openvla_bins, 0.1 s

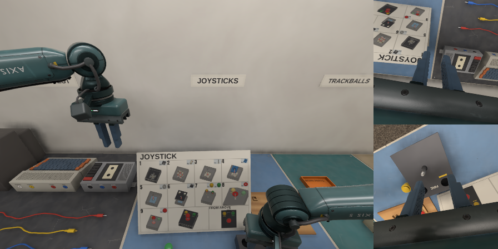R 202 344 410, 0 86 51, -98 -10 16, 40. L -203 48 404, -1 86 51, -100 -5 7, 21. Base. Camera 629, 0 -86 -51

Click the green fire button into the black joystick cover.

108 128 131 128 161 148 59 128 128 128 128 128 128 48 128 128 128
